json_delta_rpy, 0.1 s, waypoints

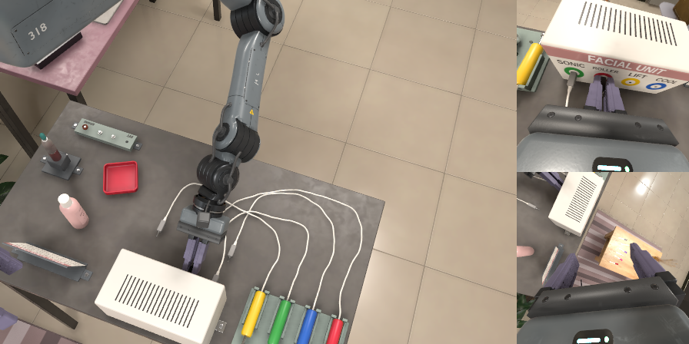R 344 -396 1025, 47 14 -87, 78 -53 34, 94. L 457 -136 764, 28 -75 -60, -94 -35 0, 11. Base. Camera 772 -318 1833, -29 37 -88, 77 64 2

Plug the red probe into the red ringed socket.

{"left": {"position": {"x": 0.0, "y": 0.4, "z": 0.0}, "rotation": {"roll": -0.2, "pitch": 0.0, "yaw": -0.1}, "grip": 0.26}, "base": {"forward": 0.2, "left": -0.4, "turn_left": -0.1}}
